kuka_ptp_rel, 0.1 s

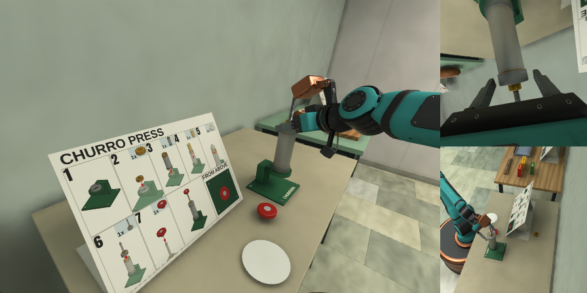R joints 24 -38 136 29 22 -32, 454 -133 239, 87 -20 -45, 22 98 0, 80. Base. Camera 122 420 435, 70 -58 -41, -62 -79 5

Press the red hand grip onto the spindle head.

PTP_REL {A1 1.18, A2 -1.25, A3 -0.39, A4 0.78, A5 2.62, A6 -1.15}
